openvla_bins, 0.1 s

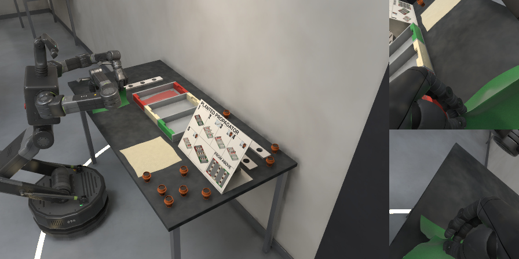R -643 -220 2108, -1 81 59, -49 -52 70, 0, tips 17 42 124, 23 58 124, 7 52 126, -10 43 56, -22 42 51. L -490 -267 2173, 0 81 58, -50 -51 70, 0, tips 15 -34 125, 24 -48 125, 7 -47 125, -10 -43 56, -22 -42 51. Base. Camera 1157, 1 -81 -59

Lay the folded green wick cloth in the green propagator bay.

128 124 125 128 128 128 0 128 128 128 128 128 128 128 128 128 128 128 128 128 128 128 128 123 125 128 127 127 0 128 128 128 128 128 128 128 128 128 128 128 128 128 128 128 128 128 128
